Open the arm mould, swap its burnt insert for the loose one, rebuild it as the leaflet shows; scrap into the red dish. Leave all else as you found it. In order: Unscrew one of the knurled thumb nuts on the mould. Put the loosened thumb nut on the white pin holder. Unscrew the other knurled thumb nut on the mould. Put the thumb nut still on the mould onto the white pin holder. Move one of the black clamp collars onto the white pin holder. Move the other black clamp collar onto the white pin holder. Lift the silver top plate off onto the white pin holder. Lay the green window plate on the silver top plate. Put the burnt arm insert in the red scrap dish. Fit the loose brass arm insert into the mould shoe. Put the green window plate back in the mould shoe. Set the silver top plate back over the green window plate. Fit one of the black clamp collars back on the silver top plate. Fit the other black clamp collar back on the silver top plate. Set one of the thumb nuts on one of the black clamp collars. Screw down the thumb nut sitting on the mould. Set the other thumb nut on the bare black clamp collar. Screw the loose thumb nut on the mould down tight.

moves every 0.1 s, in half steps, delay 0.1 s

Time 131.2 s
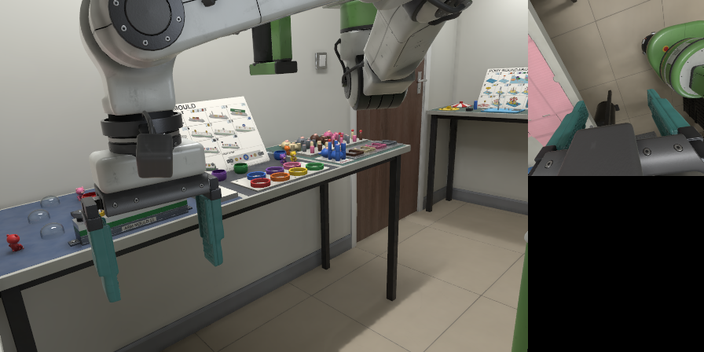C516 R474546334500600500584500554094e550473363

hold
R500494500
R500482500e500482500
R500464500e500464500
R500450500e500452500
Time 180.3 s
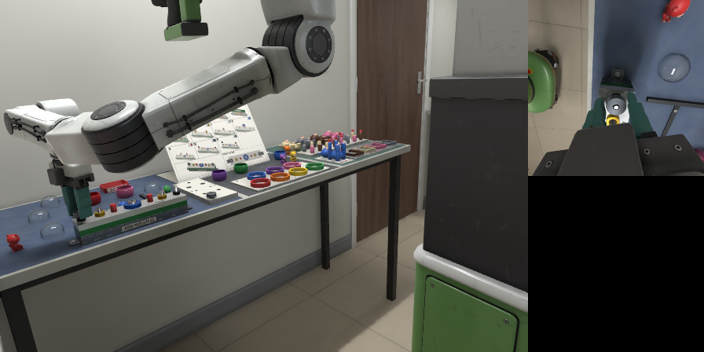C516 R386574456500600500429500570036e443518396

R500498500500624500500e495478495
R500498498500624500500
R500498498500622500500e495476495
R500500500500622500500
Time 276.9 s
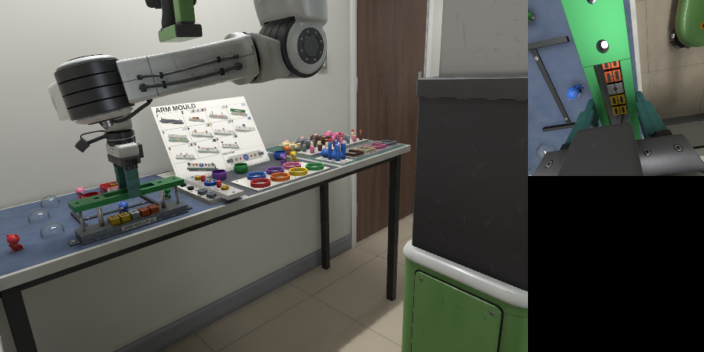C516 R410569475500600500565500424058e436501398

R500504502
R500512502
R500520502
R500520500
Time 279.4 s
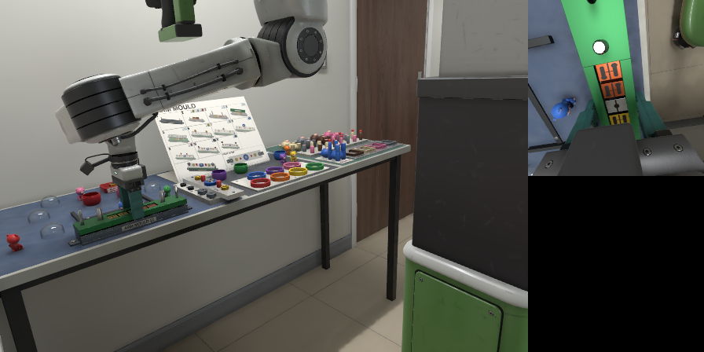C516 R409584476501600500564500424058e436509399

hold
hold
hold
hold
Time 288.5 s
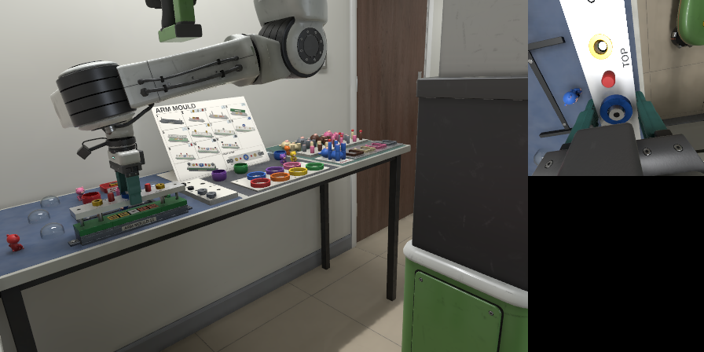C516 R410575476500600500564500423058e436504398

R500506500
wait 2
R502502500
hold
R502502502
R500502502
R498502500
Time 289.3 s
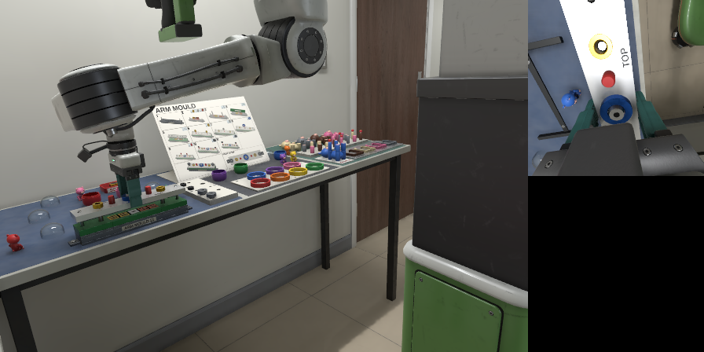C516 R410575476500600500564500423058e436504398

R498502498
R500502498
R502502498
hold
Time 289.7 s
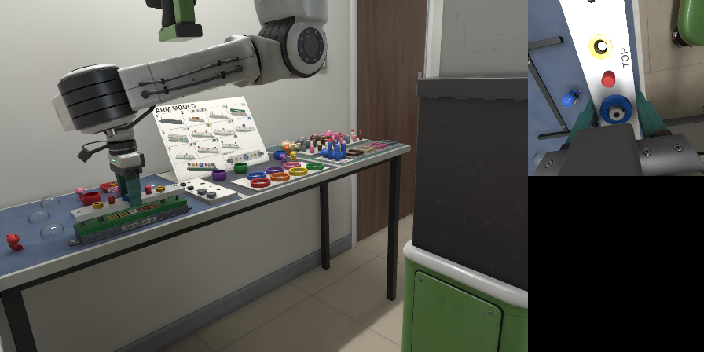C516 R410575476500600500564500423058e436504398

R500502500
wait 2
R502502500
R504502503
R502502502
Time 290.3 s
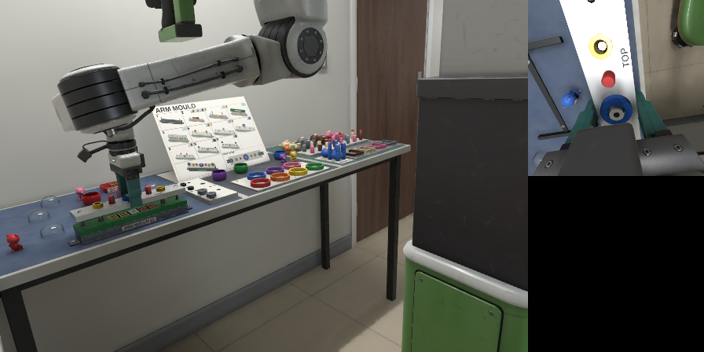C516 R410575476500600500564500423058e436504398

R498502502
R496496499
R499492496500502500500
R501492496
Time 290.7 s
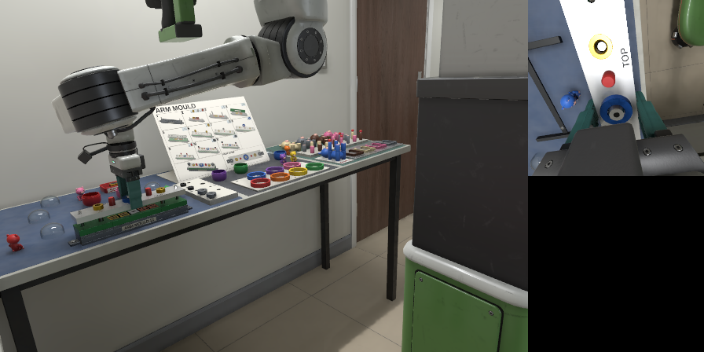C516 R410576476500600500564500423058e436505398

R503494496
R502494498
R500494500
hold
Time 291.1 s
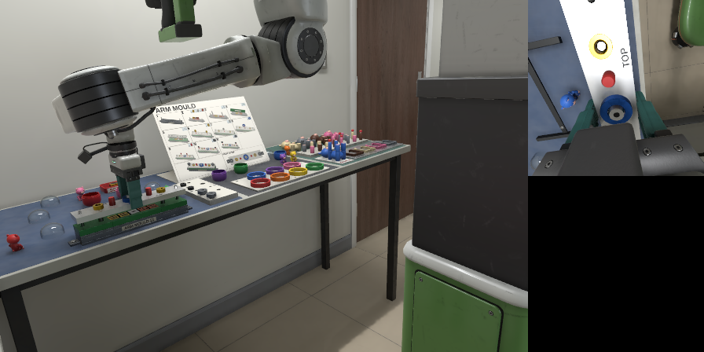C516 R410576476500600500564500423058e436505398

hold
hold
R500504500
R500514500
R500520500500500500500
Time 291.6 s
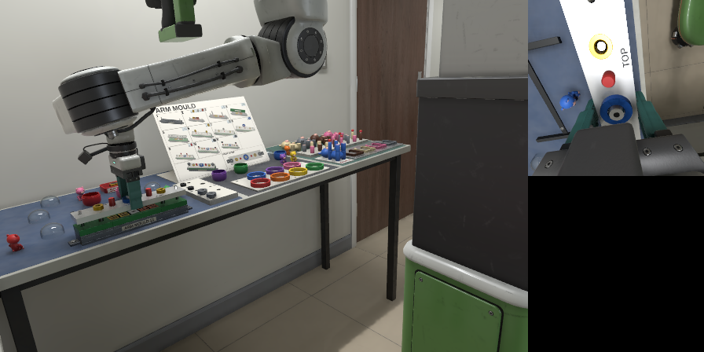C516 R410578476500600500564500423058e436506399

R500522500500500500510
R500514500
hold
hold
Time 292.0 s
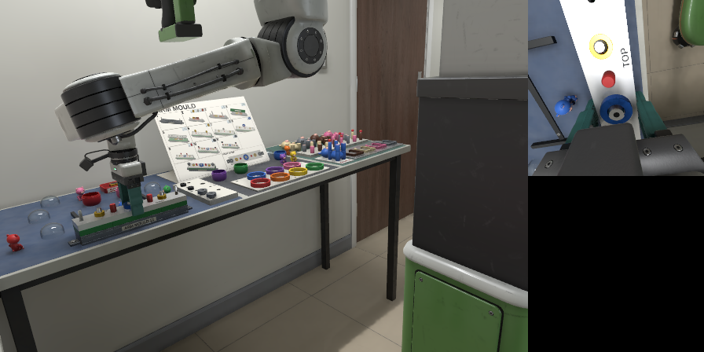C516 R410580476500600500564500423058e436508399

hold
hold
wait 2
R500484500
R502466502e497476495
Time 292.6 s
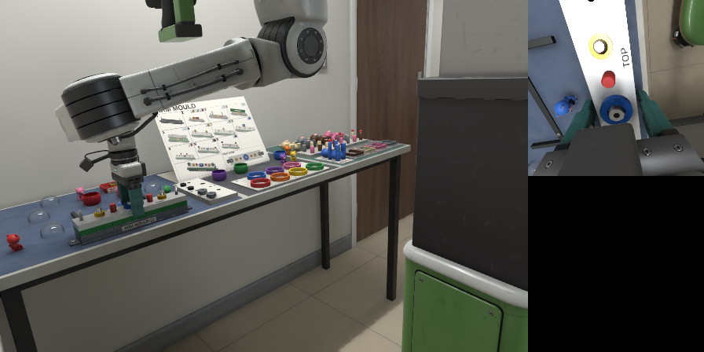C516 R410581476500600500564500423068e436507399

R504440511e492464501
R509426528500500500465e483456517
R515444562
R522474589
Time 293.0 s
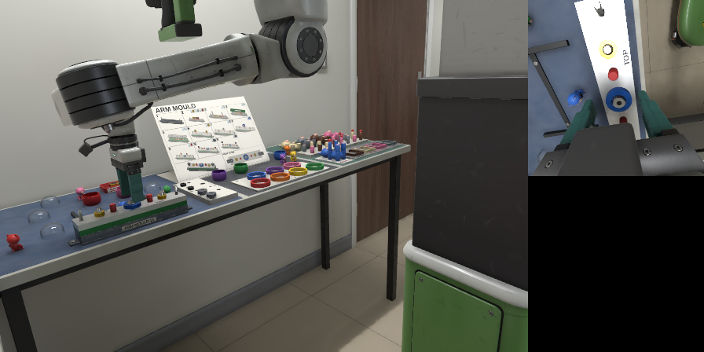C516 R411567482500600500564500423066e433500403

R528494605e468532588
R528498605e473538593
R528500605e475520593
R526500604
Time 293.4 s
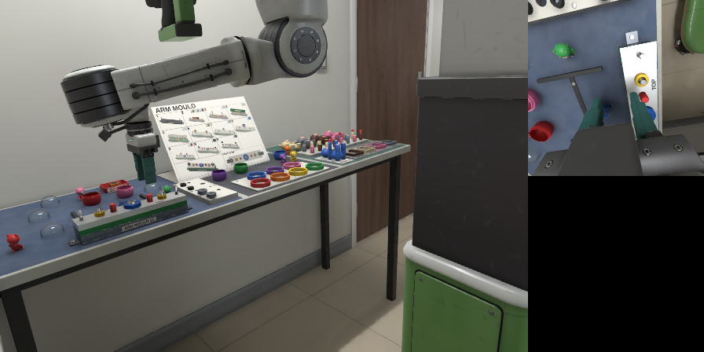C516 R416566504500600500564500423033e426505422

R526500604
R528500605
R528498605
R526500602
